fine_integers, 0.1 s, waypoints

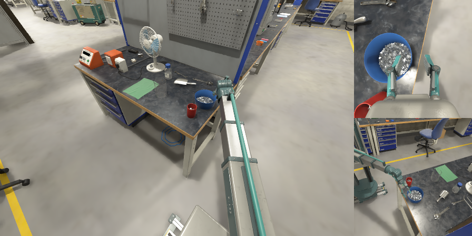R 797 450 125, 60 23 -76, 26 -96 -9, 53. Camera 17 219 715, 53 42 -74, 62 -79 0
79691,44980,12506,-27784,-3318,-9954,5263

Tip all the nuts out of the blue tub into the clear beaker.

79896,45316,12191,-27730,-3330,-9961,5263
